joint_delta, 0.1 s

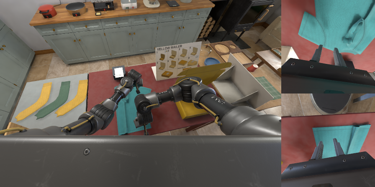R joints 56 0 -107 102 -80 -42 171, 297 -13 93, 8 4 -100, -38 93 0, 33. L joints 29 -7 -30 64 -4 -80 38, 597 41 101, 25 1 -97, -5 100 -1, 37. Torso joints 946. Base. Head 0 60. Camera 117 -1 824, 50 0 -87, 0 -100 0

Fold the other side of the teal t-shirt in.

R500498500499499500501500 L499501501502499500499500 B500500451 E500500
